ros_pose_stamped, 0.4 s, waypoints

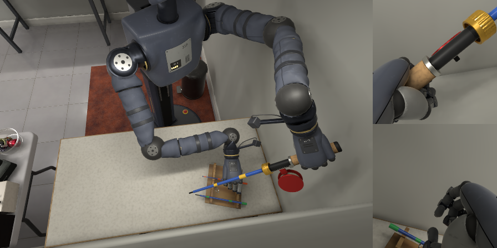R 651 -93 149, 44 -11 -89, 66 -63 41, 9, tips 18 30 106, 18 63 107, 7 43 74, -10 40 66, -21 39 60. L 707 26 483, 27 56 -78, -83 54 10, 0, tips 14 -61 112, 21 -41 67, 4 -39 65, -10 -35 63, -20 -30 57. Base. Camera 627 -361 1032, -35 28 -90, 60 80 2
right_pose: {position: {x: 0.6506, y: -0.0933, z: 0.1491}, orientation: {x: 0.884, y: 0.405, z: 0.182, w: 0.148}}
right_gripper: {position: 0.0085}
right_thumb: {thumb_x: 0.0176, thumb_y: 0.0299, thumb_z: 0.1062}
right_index: {index_x: 0.0180, index_y: 0.0634, index_z: 0.1075}
right_middle: {middle_x: 0.0065, middle_y: 0.0434, middle_z: 0.0742}
right_ring: {ring_x: -0.0100, ring_y: 0.0398, ring_z: 0.0661}
right_little: {little_x: -0.0210, little_y: 0.0393, little_z: 0.0595}
left_pose: {position: {x: 0.7074, y: 0.0259, z: 0.4832}, orientation: {x: -0.435, y: 0.838, z: 0.199, w: 0.263}}
left_gripper: {position: 0.0000}
left_thumb: {thumb_x: 0.0142, thumb_y: -0.0607, thumb_z: 0.1116}
left_index: {index_x: 0.0212, index_y: -0.0411, index_z: 0.0670}
left_middle: {middle_x: 0.0042, middle_y: -0.0386, middle_z: 0.0655}
left_ring: {ring_x: -0.0105, ring_y: -0.0347, ring_z: 0.0628}
left_little: {little_x: -0.0196, little_y: -0.0299, little_z: 0.0568}
base: {forward: 0.0000, left: 0.0000, turn_left: 0.000}

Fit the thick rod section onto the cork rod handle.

right_pose: {position: {x: 0.7009, y: -0.0916, z: 0.0926}, orientation: {x: 0.920, y: 0.368, z: 0.062, w: 0.124}}
right_gripper: {position: 0.0087}
right_thumb: {thumb_x: 0.0176, thumb_y: 0.0299, thumb_z: 0.1061}
right_index: {index_x: 0.0179, index_y: 0.0633, index_z: 0.1074}
right_middle: {middle_x: 0.0065, middle_y: 0.0434, middle_z: 0.0736}
right_ring: {ring_x: -0.0100, ring_y: 0.0397, ring_z: 0.0661}
right_little: {little_x: -0.0210, little_y: 0.0390, little_z: 0.0591}
left_pose: {position: {x: 0.7125, y: 0.0232, z: 0.5040}, orientation: {x: -0.396, y: 0.858, z: 0.193, w: 0.265}}
left_thumb: {thumb_x: 0.0159, thumb_y: -0.0745, thumb_z: 0.1024}
left_index: {index_x: 0.0215, index_y: -0.0438, index_z: 0.0638}
left_middle: {middle_x: 0.0039, middle_y: -0.0411, middle_z: 0.0588}
left_ring: {ring_x: -0.0112, ring_y: -0.0379, ring_z: 0.0591}
left_little: {little_x: -0.0178, little_y: -0.0300, little_z: 0.0543}
base: {forward: -0.0001, left: 0.0000, turn_left: 0.000}
